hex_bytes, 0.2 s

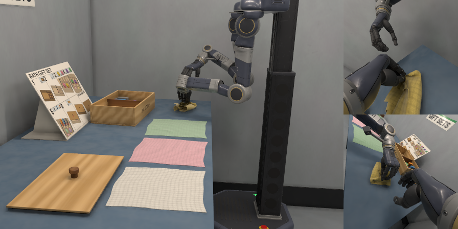R 118 353 2062, -18 97 -18, -69 -26 -68, 40, tips 15 19 124, 21 74 125, 4 74 126, -12 75 122, -27 76 109. L 97 438 1962, 4 89 45, -9 45 -89, 0, tips 14 -39 125, 21 -51 126, 3 -49 124, -12 -47 122, -28 -49 109. Base. Camera 475, 0 26 97, 100 -2 0

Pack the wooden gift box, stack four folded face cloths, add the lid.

80080080080080080094A8008008008008008008008008008008008008008008007FA7FE82D7B27F87FCFFF800800800800800800800800800800800800800800800800800800
